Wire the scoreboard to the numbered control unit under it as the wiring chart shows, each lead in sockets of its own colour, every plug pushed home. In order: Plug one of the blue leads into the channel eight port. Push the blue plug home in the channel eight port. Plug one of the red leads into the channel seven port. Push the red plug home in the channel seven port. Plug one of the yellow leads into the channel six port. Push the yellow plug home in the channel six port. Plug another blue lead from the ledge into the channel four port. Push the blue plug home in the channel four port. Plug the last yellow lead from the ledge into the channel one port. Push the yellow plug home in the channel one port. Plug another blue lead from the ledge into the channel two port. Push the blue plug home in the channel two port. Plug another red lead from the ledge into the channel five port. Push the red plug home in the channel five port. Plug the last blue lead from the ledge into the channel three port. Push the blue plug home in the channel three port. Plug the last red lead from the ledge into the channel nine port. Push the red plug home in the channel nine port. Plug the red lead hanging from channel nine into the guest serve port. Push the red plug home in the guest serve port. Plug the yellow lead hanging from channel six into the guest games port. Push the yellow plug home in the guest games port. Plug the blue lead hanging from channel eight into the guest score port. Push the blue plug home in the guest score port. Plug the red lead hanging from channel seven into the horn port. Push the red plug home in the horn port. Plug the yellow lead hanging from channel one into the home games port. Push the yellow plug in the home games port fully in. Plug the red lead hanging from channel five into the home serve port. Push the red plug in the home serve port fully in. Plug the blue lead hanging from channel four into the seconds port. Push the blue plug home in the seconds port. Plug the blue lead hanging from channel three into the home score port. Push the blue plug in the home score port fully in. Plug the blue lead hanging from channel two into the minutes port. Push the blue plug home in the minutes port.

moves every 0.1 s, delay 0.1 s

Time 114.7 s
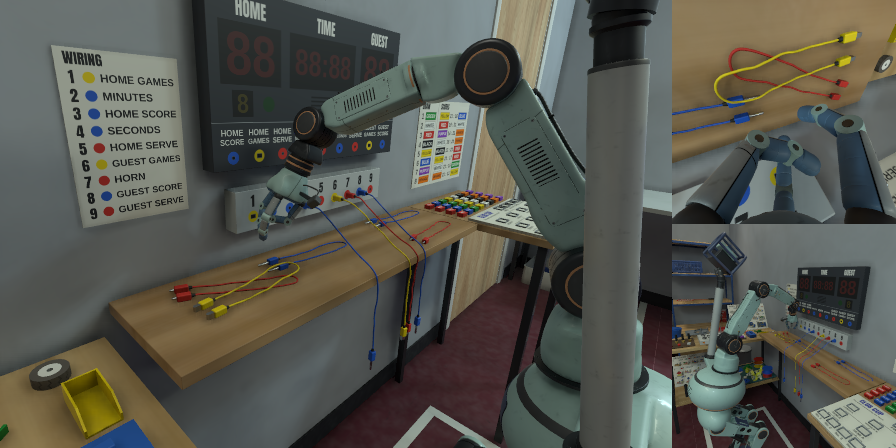C519 R464579446462591484412459477039t500528602i524513647m477513646e562493420

R470516460496470508500
R472518463496472509500
R475520467495474509500
R480519473496480508500
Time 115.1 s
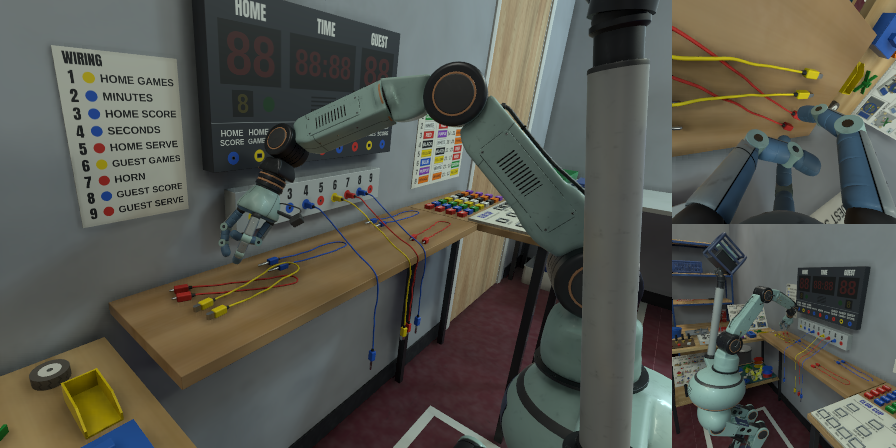C519 R451585428464585462435448445039t500528602i524513647m477513646e550503422

R485518481497486507500
R491514488498491505500
R496511495499496502500
R499506499
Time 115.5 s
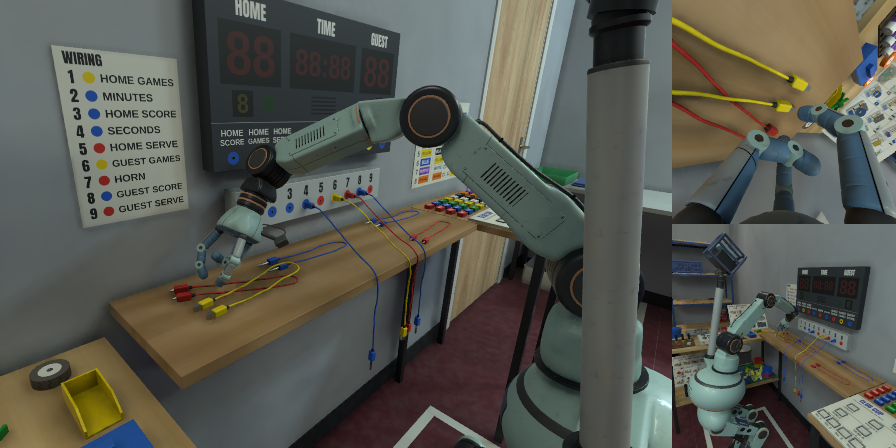C519 R444593419466580451455440434039t500528602i524513647m477513646e541511422

R500502500
hold
hold
R498505497
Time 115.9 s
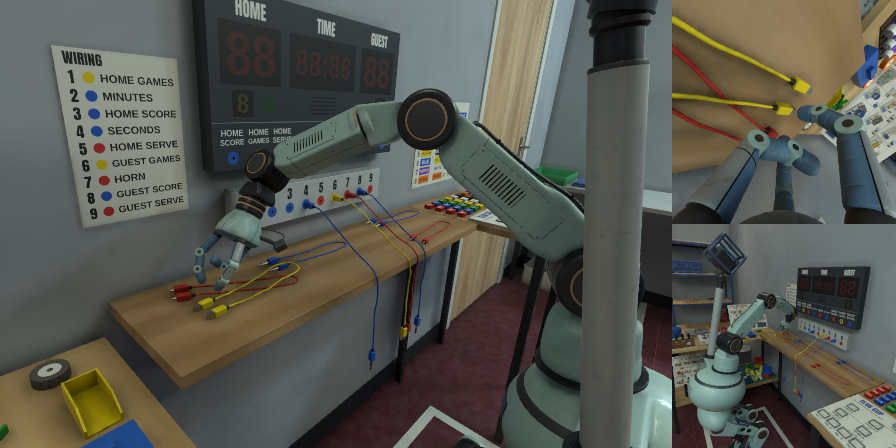C519 R444594419466580450455440434038t500528602i524513647m477513646e541512423

R496511495500501500500
R496516495500502500500
R497518496500502500500
R499515497
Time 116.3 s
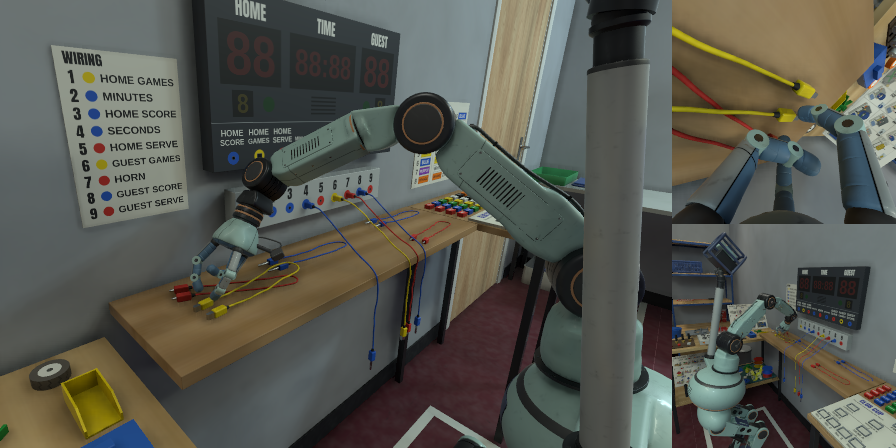C519 R442599417466580451454440434039t500529602i524513647m477513646e539513422

R499510499
R500504500
hold
Ri499501500
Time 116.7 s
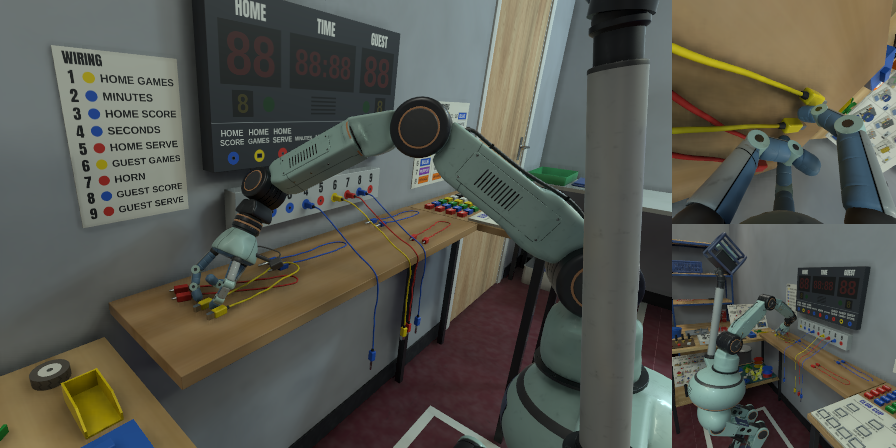C519 R442603416465580451454440435038t500528602i523513647m477513646e538515422

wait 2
Ri492495500m508496500
Ri491494499m509495499
Ri491494498m509495499
Ri490494497m510494497
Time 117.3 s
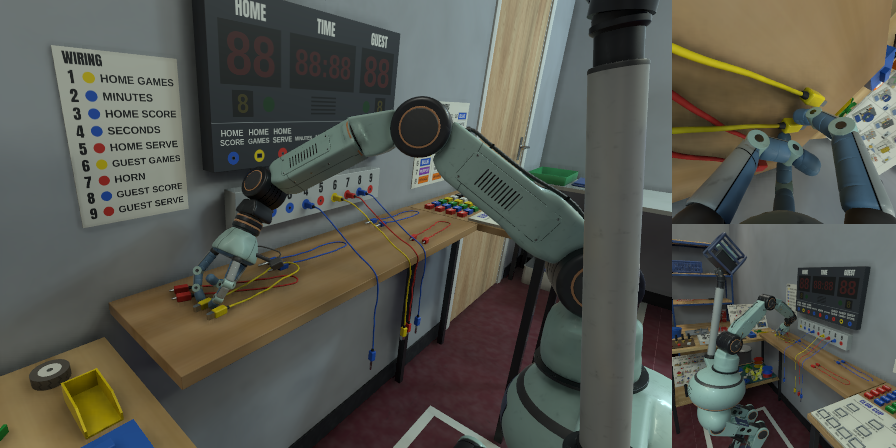C519 R442603416465580451454440435028t500528602i516509646m483510646e538515422

Ri490494497m510494497
Ri489494496m511494496
hold
Ri490497496
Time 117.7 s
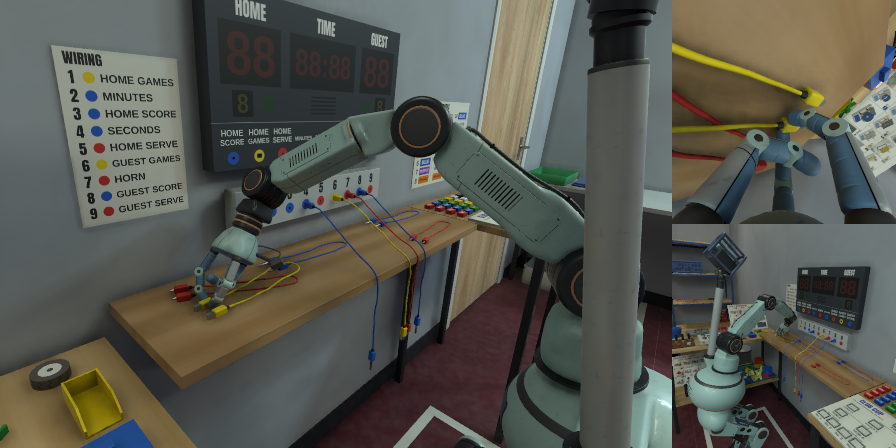C519 R442602416465580451454440435022t500529602i513505646m487506646e538515422

Rm510497496
hold
Rt500500499
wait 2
R501497500
R503490500
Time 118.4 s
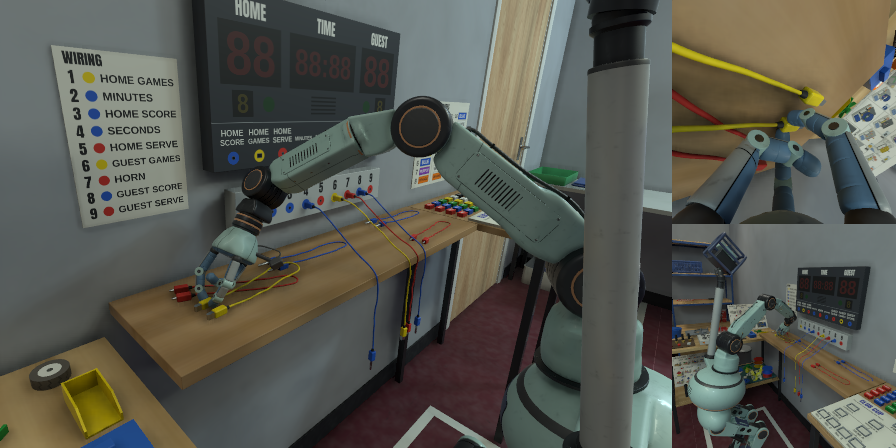C519 R442602416465580451454440435022t500528601i513505646m487506646e538515422

R507479499500501500500
R513469497499502501500
R520457495498502502500
R524449495497502502500
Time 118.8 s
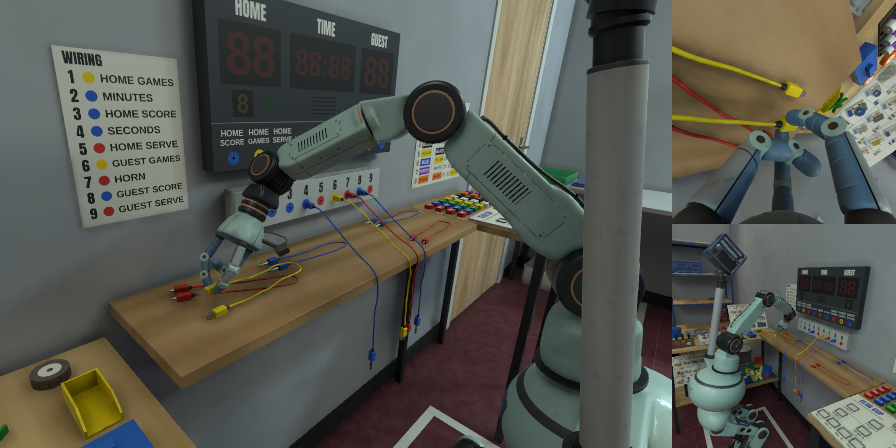C519 R446592415463579451453439436021t500528601i513504646m487505646e543509421

R523443496496503502500
R520438497495504503500
R514436498494504504500
R508434499494505504500
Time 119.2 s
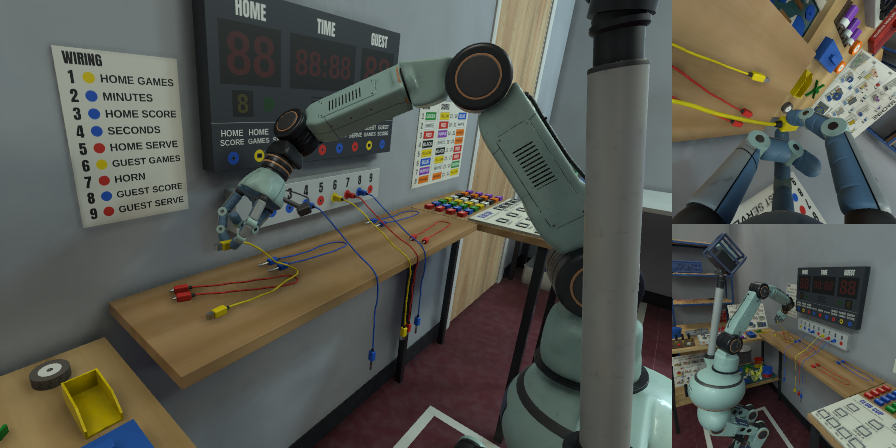C519 R455566414457574449453433443021t500528601i513504646m487504646e558495418

R503434500495505504500
R500434501494505504500
R500434502494505505500
R500434502494505505500
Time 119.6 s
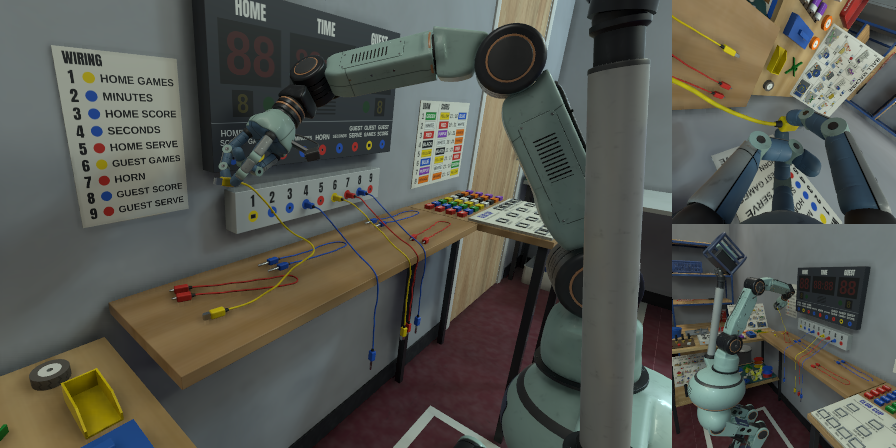C519 R456537414448567447453426452021t500528602i513504646m487504646e568488415

R500434502494505506500
R500435502495505506500
R500441501495505505500
R500447501495505505500
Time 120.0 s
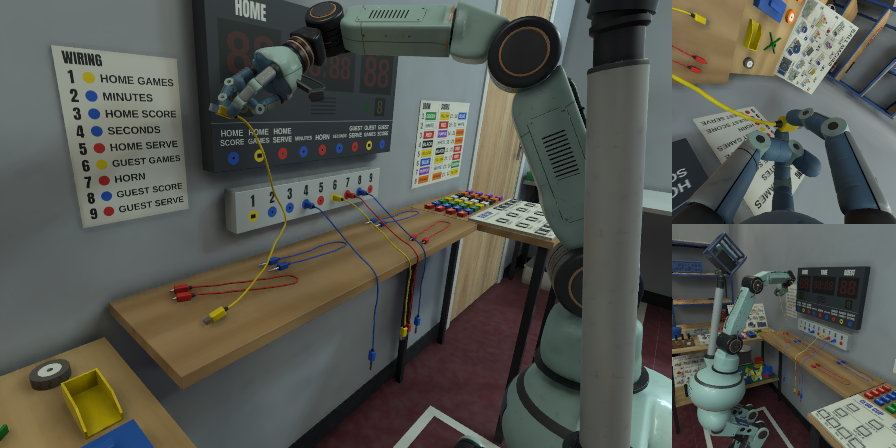C519 R456508415439558447456419461021t500528601i513504646m487504646e573485414

R500455501496504505500
R500462501497503504500
R499467501497503503500
R499471501497503503500
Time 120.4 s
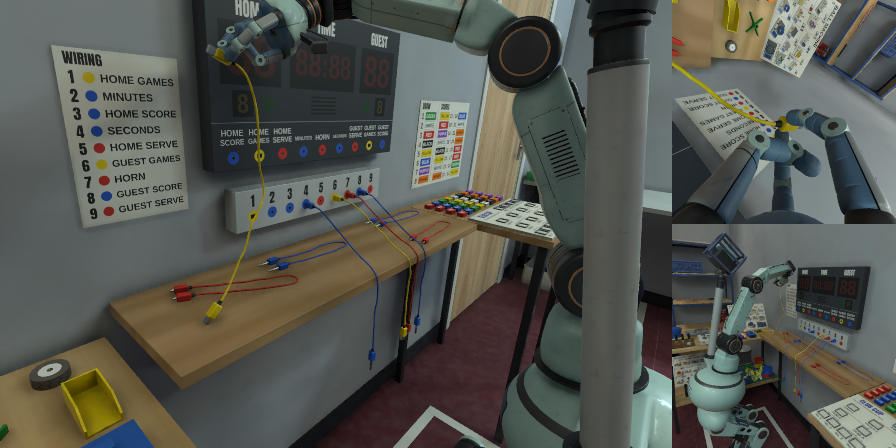C519 R456489415433552447459415468021t500528602i513504646m487504646e573485414

R501472501497502504500
R505474500498502504500
R510478499498501503500
R515481498497500503500
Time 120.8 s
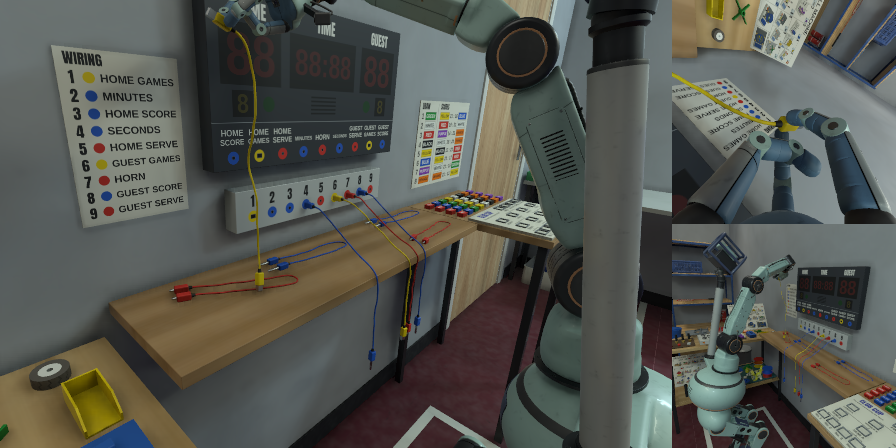C519 R457478415428547448462412472021t500528601i513504646m487504646e572486414

R522486497497499503500
R529490495498498503500
R533493494498497503500
R535495495499497502500
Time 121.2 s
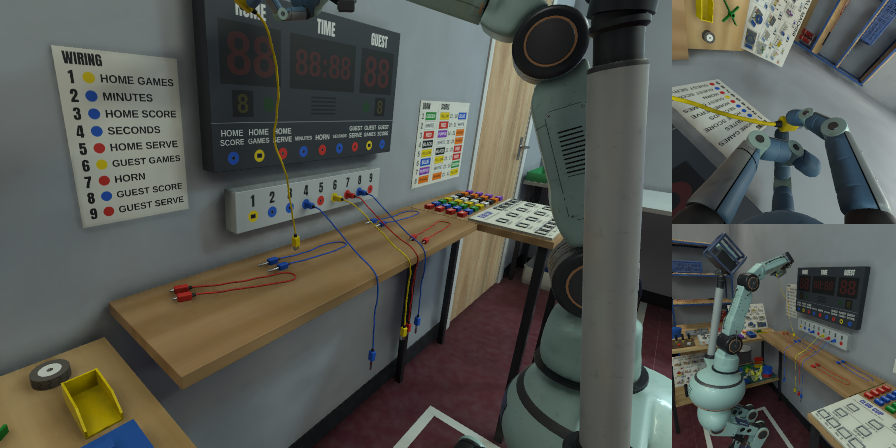C519 R467472413427541445467409475021t500528601i513504646m487504646e581482411

R534496495501498499500
R533496494503499496500
R533497494506501492500
R533497494508503489500
